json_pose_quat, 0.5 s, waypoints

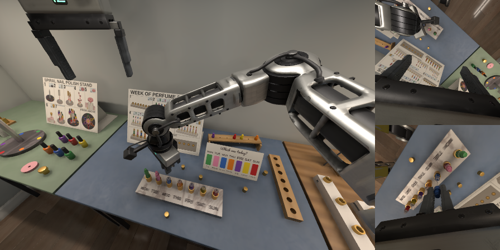R 370 22 154, 0 0 -100, 84 54 0, 15. L 431 130 462, 0 0 -100, 0 100 0, 110. Base. Camera 124 -13 548, 76 -12 -64, -16 -99 0
{"right": {"position": [0.370, 0.022, 0.154], "rotation": [0.001, 0.482, 0.876, 0.000], "gripper": 0.015}, "left": {"position": [0.431, 0.130, 0.462], "rotation": [0.000, 0.000, 1.000, 0.000], "gripper": 0.110}, "base": [0.000, 0.000, 0.000]}

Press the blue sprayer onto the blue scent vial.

{"right": {"position": [0.370, 0.022, 0.136], "gripper": 0.000}}
